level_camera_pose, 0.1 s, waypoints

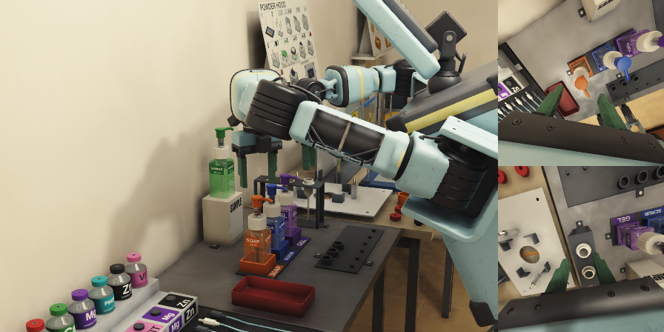R 164 527 1814, 1 100 0, -40 0 -91, 43. L 13 473 1499, 1 100 0, 90 -1 44, 64. Base. Camera 1491, -1 28 96, 100 2 0
R541632704501600500460500409043 L503618625501600500590499544064 B500500500

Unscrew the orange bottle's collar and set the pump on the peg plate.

R541632703500600500460500408043 L503619627501600501590499543064 B500501500
